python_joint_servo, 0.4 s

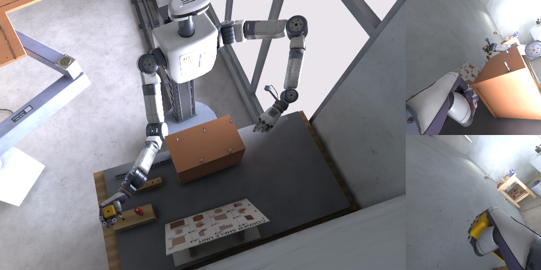R joints 45 14 31 73 -60 -26 124, 694 -655 303, 94 -34 6, -34 -92 17, 0, tips 24 50 101, 21 49 119, 5 30 86, -8 26 86, -23 38 100. L joints 119 47 -136 98 22 31 78, 572 103 221, 12 -55 -83, -33 77 -55, 0, tips 21 -44 80, 18 -48 125, 6 -44 74, -10 -40 66, -22 -38 59. Torso joints 710. Base. Camera 979 -397 1412, -38 20 -90, 46 89 0
right.servo_j([0.784, 0.242, 0.545, 1.273, -1.055, -0.446, 2.170])
right.gripper.move(0.000)
right.move_thumb(0.024, 0.050, 0.101)
right.move_index(0.021, 0.049, 0.119)
right.move_middle(0.005, 0.030, 0.086)
right.move_ring(-0.008, 0.026, 0.086)
right.move_little(-0.023, 0.038, 0.100)
left.servo_j([2.077, 0.815, -2.378, 1.704, 0.390, 0.545, 1.362])
left.gripper.move(0.000)
left.move_thumb(0.021, -0.044, 0.080)
left.move_index(0.018, -0.048, 0.125)
left.move_middle(0.006, -0.044, 0.074)
left.move_ring(-0.010, -0.040, 0.066)
left.move_little(-0.022, -0.038, 0.059)
torso.move(0.710)
base.move(0.000, 0.000, 0.000)

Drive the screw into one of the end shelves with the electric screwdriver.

right.servo_j([0.813, 0.259, 0.518, 1.294, -0.963, -0.499, 2.072])
right.move_thumb(0.026, 0.077, 0.079)
right.move_index(0.020, 0.035, 0.111)
right.move_middle(0.006, 0.029, 0.076)
right.move_ring(-0.007, 0.020, 0.073)
right.move_little(-0.019, 0.034, 0.097)
left.servo_j([2.078, 0.817, -2.379, 1.706, 0.389, 0.545, 1.361])
left.move_thumb(0.021, -0.045, 0.080)
left.move_index(0.017, -0.048, 0.124)
left.move_ring(-0.010, -0.041, 0.067)
left.move_little(-0.022, -0.039, 0.060)
